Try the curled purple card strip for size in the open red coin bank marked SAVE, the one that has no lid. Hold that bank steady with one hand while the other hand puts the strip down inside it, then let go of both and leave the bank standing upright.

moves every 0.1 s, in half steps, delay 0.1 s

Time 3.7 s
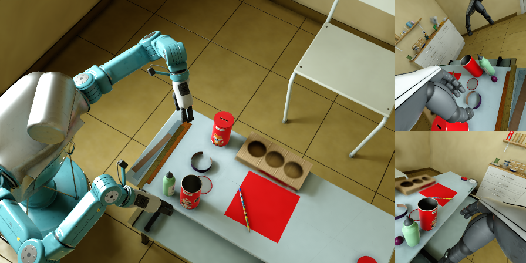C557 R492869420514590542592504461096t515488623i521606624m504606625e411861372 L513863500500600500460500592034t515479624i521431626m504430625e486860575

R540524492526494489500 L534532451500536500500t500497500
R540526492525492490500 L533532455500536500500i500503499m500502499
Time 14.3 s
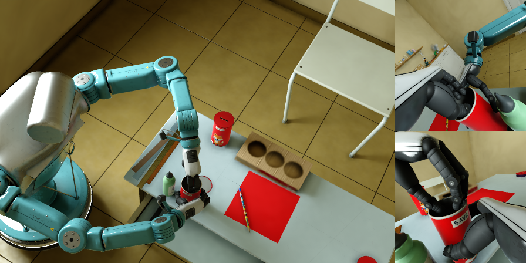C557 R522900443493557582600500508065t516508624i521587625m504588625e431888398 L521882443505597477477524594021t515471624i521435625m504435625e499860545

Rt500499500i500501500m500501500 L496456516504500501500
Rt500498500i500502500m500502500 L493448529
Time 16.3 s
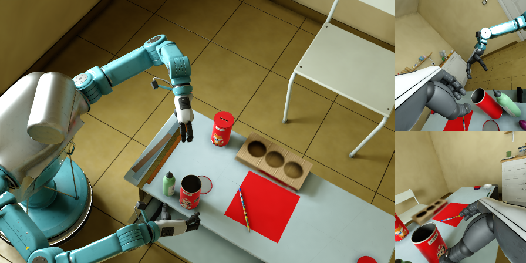C557 R513877416524557578596500471092t516493624i521600625m504600626e414882373 L514852472508595470477531592021t515471624i521435625m504435625e491855566

R499500502
hold
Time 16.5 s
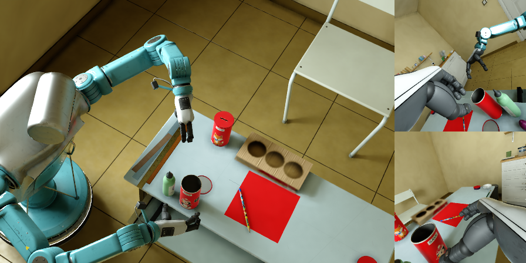C557 R513877416524557578596500471092t516493624i521600625m504600626e414882373 L514852472508595470477531592021t515471624i521435625m504435625e491855566

hold
hold
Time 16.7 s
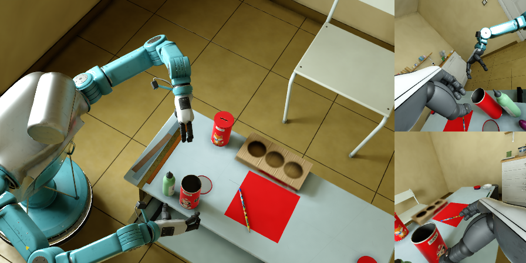C557 R513877416524557578596500471092t516493624i521600625m504600626e414882373 L514852472508595470477531592021t515471624i521435625m504435625e491855566

hold
hold
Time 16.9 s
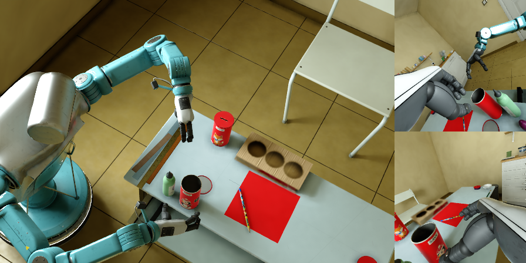C557 R513877416524557578596500471092t516493624i521600625m504600626e414882373 L514852472508595470477531592021t515471624i521435625m504435625e491855566

hold
hold
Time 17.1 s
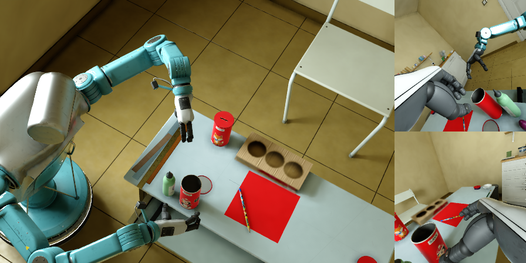C557 R513877416524557578596500471092t516493624i521600625m504600626e414882373 L514852472508595470477531592021t515471624i521435625m504435625e491855566

done
